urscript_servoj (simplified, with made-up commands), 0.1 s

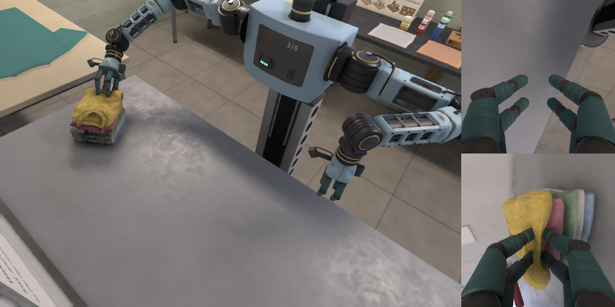R joints 71 98 -100 87 -9 40 -100, 474 -495 115, 73 47 -50, -42 -27 -87, 1, tips 19 -8 131, 19 9 133, -19 9 132, -19 -8 133. L joints 91 97 -90 137 -90 90 -125, 318 339 151, 0 0 -100, -97 -26 -1, 27, tips 19 22 131, 19 -21 131, -19 -21 131, -19 21 131. Torso joints 680. Base. Camera 886 377 787, -56 -38 -74, -63 77 9
right: servoj([1.2438, 1.7133, -1.7480, 1.5124, -0.1564, 0.6959, -1.7408])
right: rq_move(252)
right: set_thumb([0.019, -0.008, 0.131])
right: set_index([0.019, 0.009, 0.133])
right: set_middle([-0.019, 0.009, 0.132])
right: set_ring([-0.019, -0.008, 0.133])
left: servoj([1.5815, 1.6945, -1.5744, 2.3895, -1.5714, 1.5732, -2.1874])
left: rq_move(194)
left: set_thumb([0.019, 0.022, 0.131])
left: set_index([0.019, -0.021, 0.131])
left: set_middle([-0.019, -0.021, 0.131])
left: set_ring([-0.019, 0.021, 0.131])
set_torso([0.680])
set_base([0.000, 0.000, 0.0000])

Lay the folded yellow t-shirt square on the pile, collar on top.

right: servoj([1.2438, 1.7279, -1.7107, 1.5349, -0.2020, 0.6951, -1.6844])
right: rq_move(255)
right: set_thumb([0.018, 0.032, 0.096])
right: set_index([0.019, -0.043, 0.070])
right: set_middle([-0.019, -0.043, 0.072])
right: set_ring([-0.019, 0.044, 0.071])
left: set_index([0.019, -0.022, 0.131])
left: set_middle([-0.019, -0.022, 0.131])
left: set_ring([-0.019, 0.022, 0.131])
